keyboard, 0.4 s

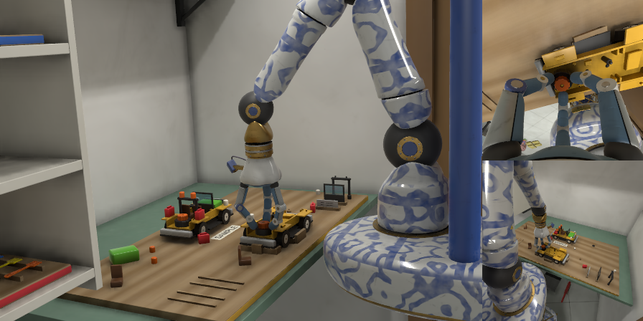R 27 397 1293, 2 100 4, 97 -3 24, 31, tips 0 -24 146, 21 10 146, -20 12 146. Base. Camera 471, -1 20 98, 100 6 0

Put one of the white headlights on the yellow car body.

> r3 z2 thumb 0 1 0 middle 1 -1 0
